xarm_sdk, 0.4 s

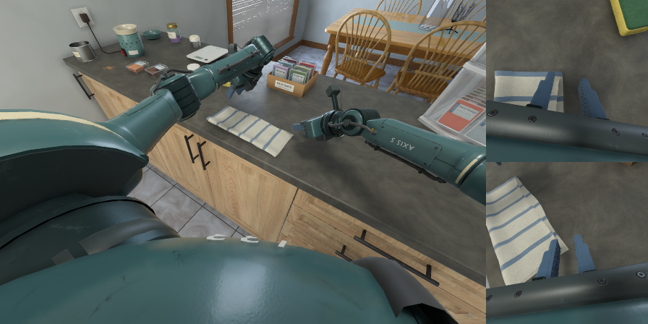R 606 179 51, 36 71 -60, 89 -46 0, 23. L 624 464 67, 6 56 -83, 97 -22 -8, 38. Camera 93 46 441, 53 38 -76, 58 -81 0
right.set_servo_cartesian([605.7, 179.3, 50.5, -179.7, -52.8, 62.7])
right.set_gripper_position(178)
left.set_servo_cartesian([624.1, 464.0, 66.5, -174.5, -33.8, 74.0])
left.set_gripper_position(294)

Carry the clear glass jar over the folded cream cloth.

right.set_servo_cartesian([596.7, 99.2, 67.0, -179.2, -64.0, 60.0])
right.set_gripper_position(383)
left.set_servo_cartesian([594.4, 396.7, 128.0, -167.4, -15.3, 42.8])
left.set_gripper_position(417)
